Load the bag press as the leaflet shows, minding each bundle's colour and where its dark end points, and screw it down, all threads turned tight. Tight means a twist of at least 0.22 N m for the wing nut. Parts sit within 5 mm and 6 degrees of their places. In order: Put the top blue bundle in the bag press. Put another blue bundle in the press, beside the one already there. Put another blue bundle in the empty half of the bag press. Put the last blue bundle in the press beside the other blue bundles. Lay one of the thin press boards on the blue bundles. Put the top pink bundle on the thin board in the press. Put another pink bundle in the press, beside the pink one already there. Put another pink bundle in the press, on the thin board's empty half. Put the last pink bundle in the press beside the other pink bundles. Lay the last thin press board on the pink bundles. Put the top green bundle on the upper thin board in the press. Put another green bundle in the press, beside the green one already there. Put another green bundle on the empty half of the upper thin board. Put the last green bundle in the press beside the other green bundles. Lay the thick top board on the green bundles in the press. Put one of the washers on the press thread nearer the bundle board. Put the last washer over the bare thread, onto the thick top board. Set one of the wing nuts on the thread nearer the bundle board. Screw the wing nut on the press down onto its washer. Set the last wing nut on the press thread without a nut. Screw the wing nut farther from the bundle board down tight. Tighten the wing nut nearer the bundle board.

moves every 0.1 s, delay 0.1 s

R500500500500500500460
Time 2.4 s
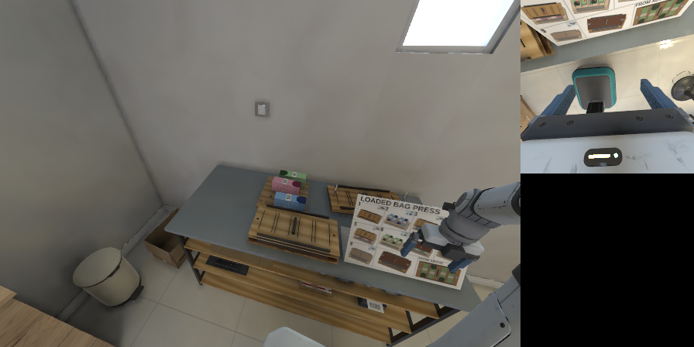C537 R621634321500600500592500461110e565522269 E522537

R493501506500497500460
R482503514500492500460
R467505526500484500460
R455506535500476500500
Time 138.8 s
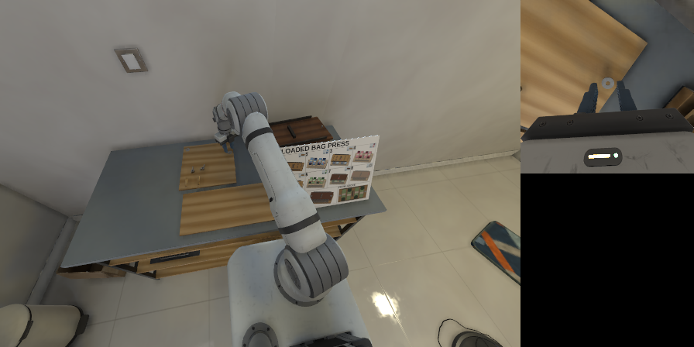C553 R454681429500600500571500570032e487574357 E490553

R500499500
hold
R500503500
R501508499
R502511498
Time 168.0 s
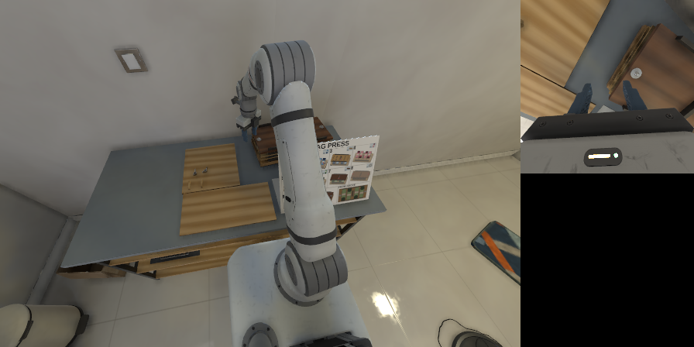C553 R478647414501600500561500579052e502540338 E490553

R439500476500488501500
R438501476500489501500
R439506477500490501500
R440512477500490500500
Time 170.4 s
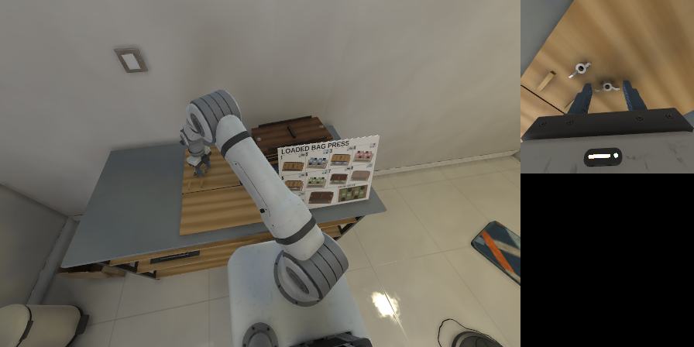C553 R426684395500600500547500588049e470564341 E490553

R500501500
hold
hold
hold
hold
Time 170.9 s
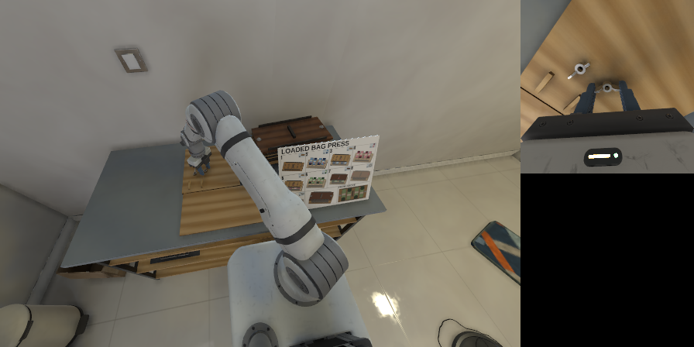C553 R426685395500600500547500588039e470564341 E490553

hold
R500489500
R500476500
R502458501
R506447502
R514439507
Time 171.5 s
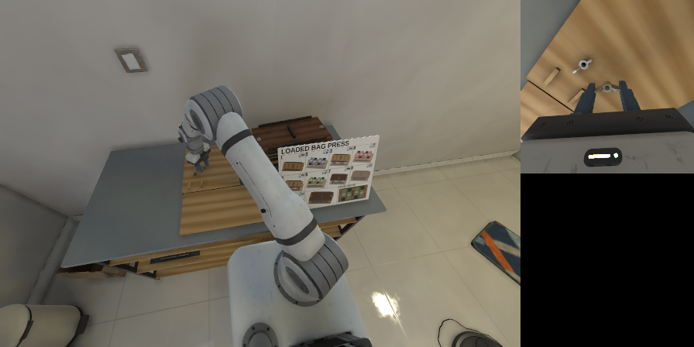C553 R426673395500600501547500588039e473556337 E490553

R523439511
R536447517499503500500
R546457522499506500500
R554470526499509499500
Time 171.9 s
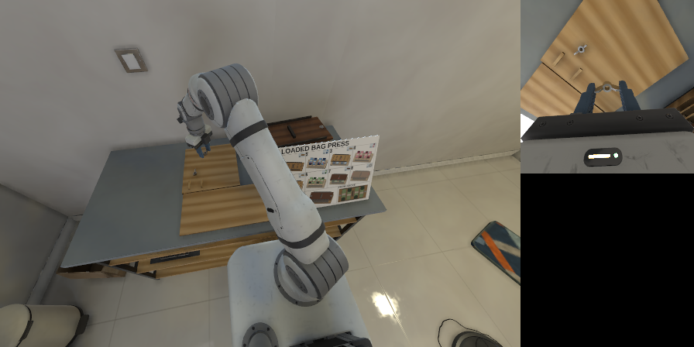C553 R437651400499600500549500587039e485544335 E490553

R559481528500510499500
R561491530500512499500
R563497531500513500500
R563501531500512500500
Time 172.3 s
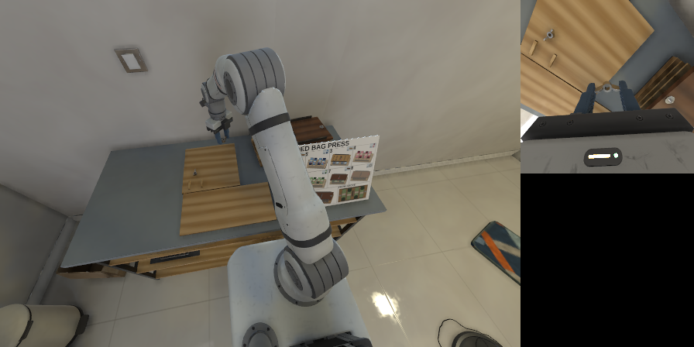C553 R460644412500600500562500579039e497542338 E490553

R562504530501511500500
R561508529501509499500
R557513527500506499500
R543519520500503499500
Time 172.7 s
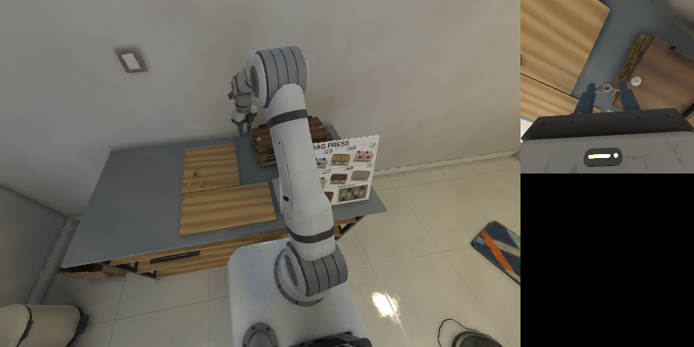C553 R485646423500600500572500569039e508544345 E490553

R526520513
R511514505
hold
hold
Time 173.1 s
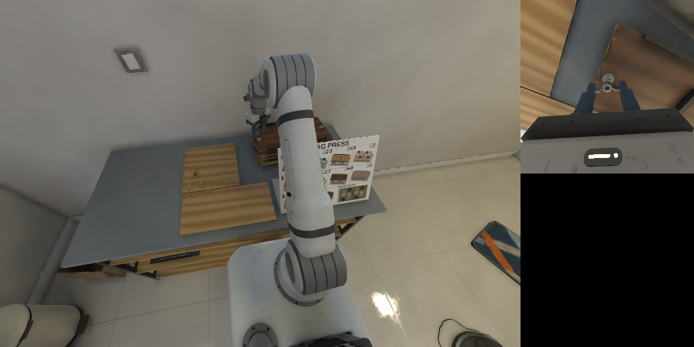C553 R495653428500600500573500568039e511548349 E490553

hold
hold
R500505499
R500509499
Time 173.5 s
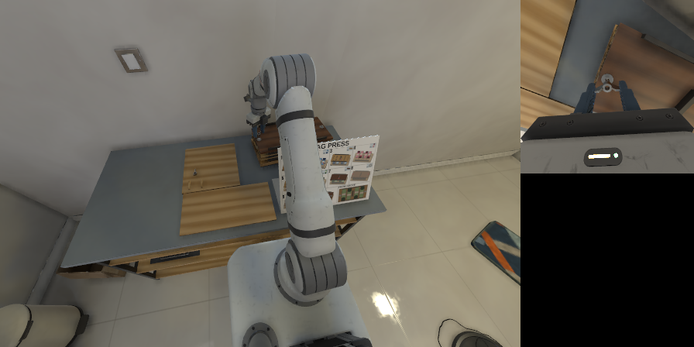C553 R495653428500600500573500568039e510548349 E490553

R500510499
R500507500
R500504500
R500504501
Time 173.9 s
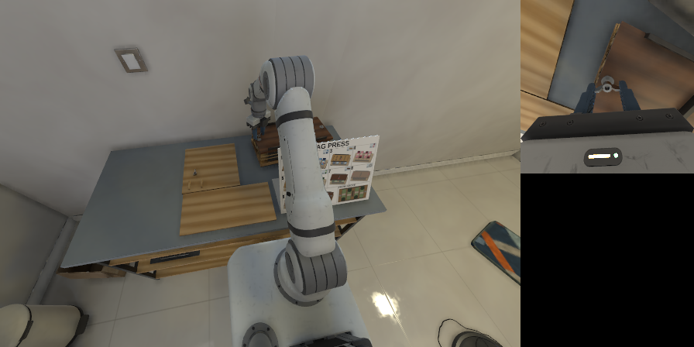C553 R495656428500600500573500568039e510549350 E490553

hold
R499502499
R499501498
R500500498
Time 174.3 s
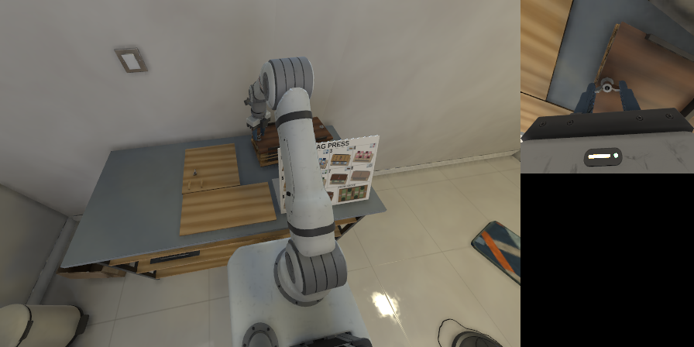C553 R495657428500600500573500568039e510550350 E490553

R500501498
R501501499
R500501499
hold
hold
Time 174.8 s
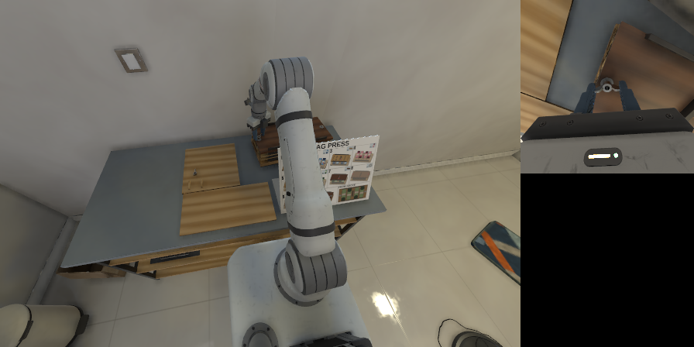C553 R495657428500600500573500568039e510550350 E490553

R499501499500522500500
R499501499500544500500
R499501500500557501500
R499501500500555501510
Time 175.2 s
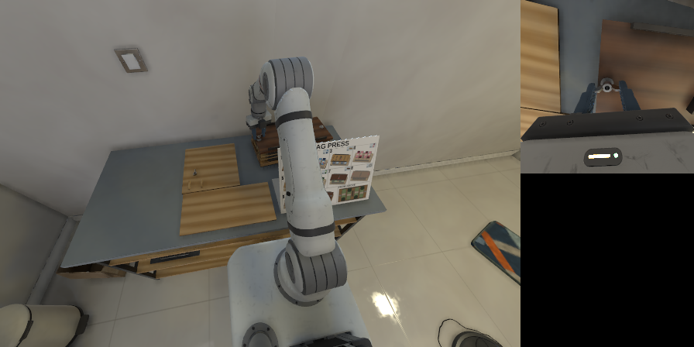C553 R495657428500600500596500527039e510550350 E490553

R499501500500537500508
hold
R500500500
R501499499500500501500
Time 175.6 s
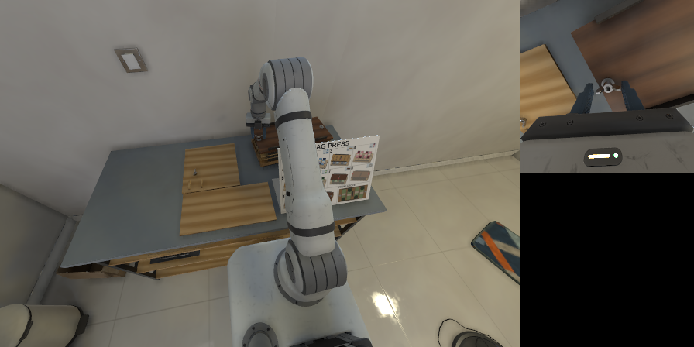C553 R495658428501600500600499495047e510550350 E490553

hold
hold
hold
R498499490
R498498482
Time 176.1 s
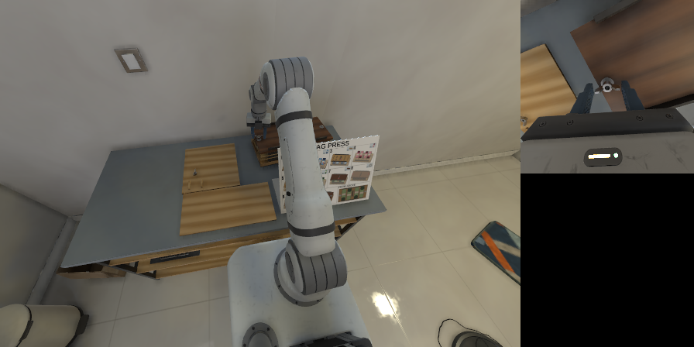C553 R495658428500600500600500495047e510549350 E490553

R505497485
R514498498
R513501511
R505501518
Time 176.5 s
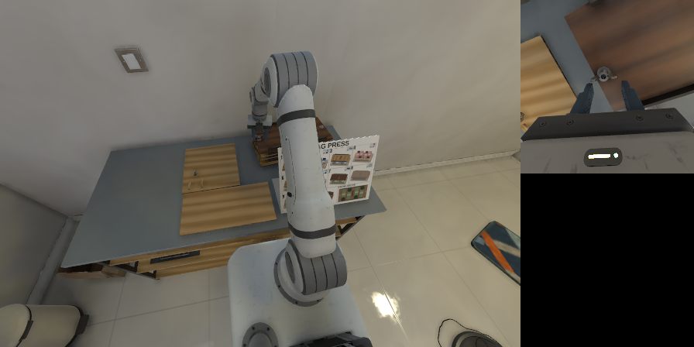C553 R497657424500600500600500495047e511546348 E490553

R502500521
R506500522
R514500515
R518500506
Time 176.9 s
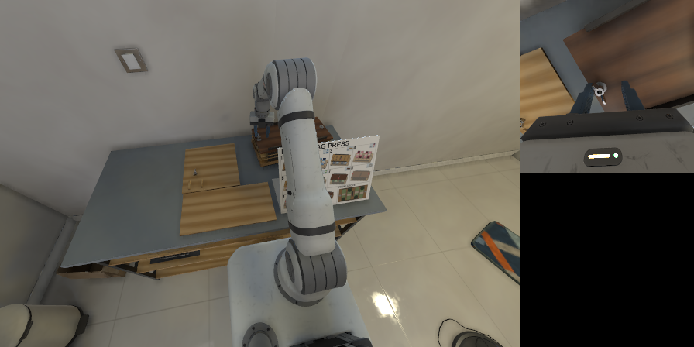C553 R500657432500600500600500495047e513552352 E490553

R519500496
R516500487
R509500480
R501499478
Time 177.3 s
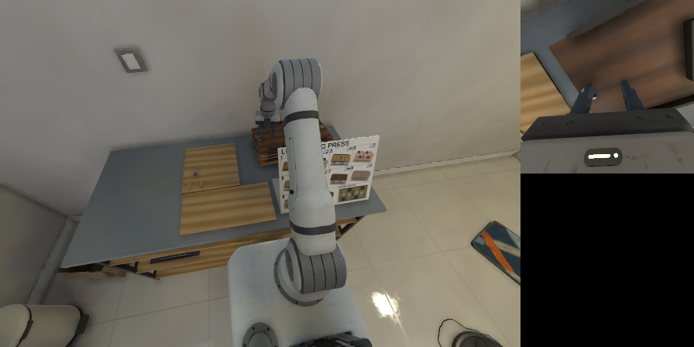C553 R506657430500600500600500495047e515550351 E490553

R494500480
R487500484
R481500493
R480500502
